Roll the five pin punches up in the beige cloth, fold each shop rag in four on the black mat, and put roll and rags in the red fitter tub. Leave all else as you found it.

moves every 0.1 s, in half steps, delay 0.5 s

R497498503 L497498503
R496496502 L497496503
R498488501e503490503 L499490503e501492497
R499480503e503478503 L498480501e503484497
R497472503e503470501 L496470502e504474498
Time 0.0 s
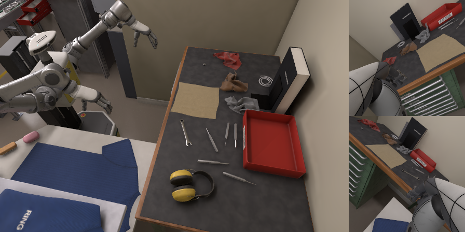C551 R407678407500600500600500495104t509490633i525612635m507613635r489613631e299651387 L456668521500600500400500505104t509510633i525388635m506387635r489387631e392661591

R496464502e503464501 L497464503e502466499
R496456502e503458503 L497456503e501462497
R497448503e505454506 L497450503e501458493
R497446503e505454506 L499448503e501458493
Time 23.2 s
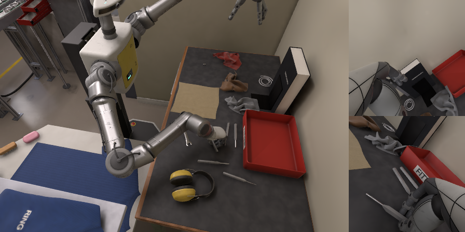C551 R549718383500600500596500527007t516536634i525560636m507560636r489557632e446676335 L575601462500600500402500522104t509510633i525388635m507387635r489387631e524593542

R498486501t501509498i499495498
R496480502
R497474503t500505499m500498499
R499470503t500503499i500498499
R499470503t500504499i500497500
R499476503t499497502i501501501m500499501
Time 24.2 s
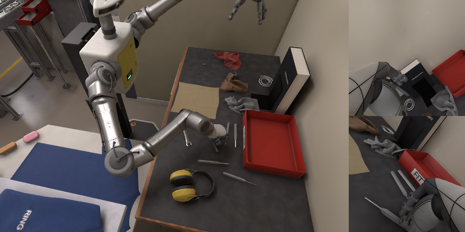C551 R549712383500600500596500527000t518544633i524556634m507557634r489556631e447672334 L575601462500600500402500522104t509510633i525388635m507387635r489387631e524593542

R497502503500500496500t499494500i501509501m500508500r500507501
R496506502501500493500t498489500i500508499m500514500r500512500
R496510502502500490500t498487500i500515501m500514500r500515500
R496512502503500488500i500510500r500509500
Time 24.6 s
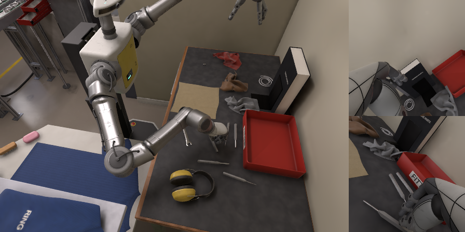C551 R549710383500600500596500527000t517543635i525556636m507555635r489556631e447672334 L575601462500600500402500522104t509510633i525388635m506387635r489387631e524593542

R496514502503500488500i500507500r500506500
R496514502502500490500r500502500
R497514503502500495500
R499514503
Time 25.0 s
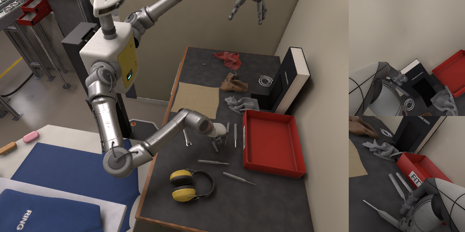C551 R549712383505600501596495527016t516534634i525565635m507567635r489567631e445674334 L575601462500600500402500522104t509510633i525388635m506387635r489387631e524593542

R499514503
R499512503
R498508501
hold
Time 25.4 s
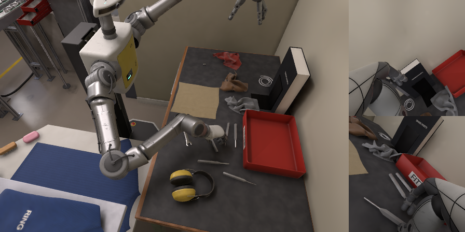C551 R549715383512599503596488526026t515530634i525572635m507571635r489572631e441678334 L575601462500600500402500522104t509510633i525388635m506387635r489387631e524593542

R498502501
hold
hold
hold
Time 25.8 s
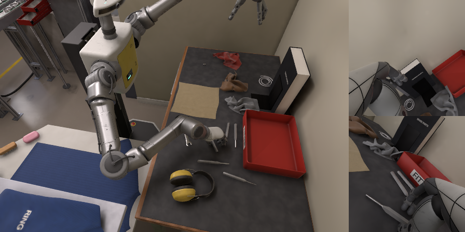C551 R549718383512599503596488526025t515530634i525572635m507571635r489572631e440679334 L575601462500600500402500522104t509510633i525388635m506387635r489387631e524593542

hold
Rt500502501i500497500m500496500r500497500
Rt501504500i500495500m500495500r500495500
Rm500495500r500495500
Rt501506500i500495500m500495500r500495500
Ri500495500m500495500r500495500
Ri500495500m500495500r500495500
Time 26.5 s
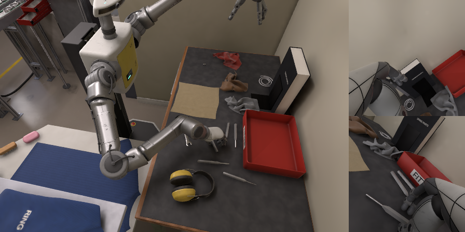C551 R549718383511599503596488526023t515530634i525570635m507570635r489571631e441679334 L575601462500600500402500522104t509510633i525388635m506387635r489387631e524593542

Rt500500499i500495500m500495500r500495500
Rt500499500i500495500m500495500r500495500
Ri500495500m500494500r500495500
Ri500494500m500499500r500495500
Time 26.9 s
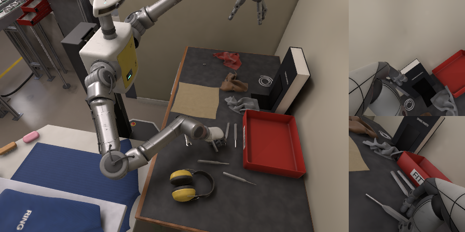C551 R549718383511599503596488526014t516534635i525565636m507564636r489565631e441679334 L575601462500600500402500522104t509510633i525388635m506387635r489387631e524593542

Rt500506499i499497499m500499499r500495500
Rt501508497i499498498m500499498r500496500
Rt501511498i499496498m500496499r500496500
Rt501509498r500498499
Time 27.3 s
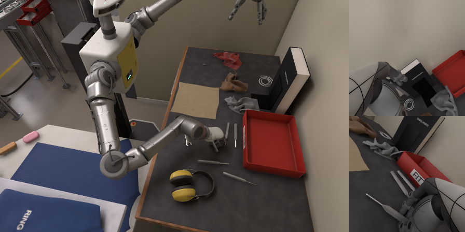C551 R549718383511599503596488526008t516534634i525559636m507559636r489559631e441679334 L575601462500600500402500522104t509510633i525388635m506387635r489387631e524593542

Rt501509498r500497499
hold
hold
R499496503499500503500t500504499i499498499m500498499r500499499
